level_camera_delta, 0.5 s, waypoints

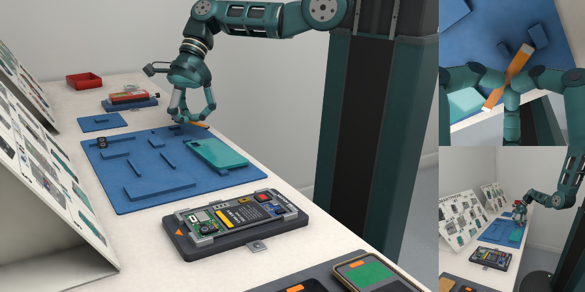R -70 335 909, -3 100 1, 55 1 84, 5, tips 0 -17 136, 7 4 136, -7 4 136. Base. Camera 369, 0 40 92, 100 0 0

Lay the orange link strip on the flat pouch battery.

R546492319499439497495t500504498i497498498m504498497 B500500500
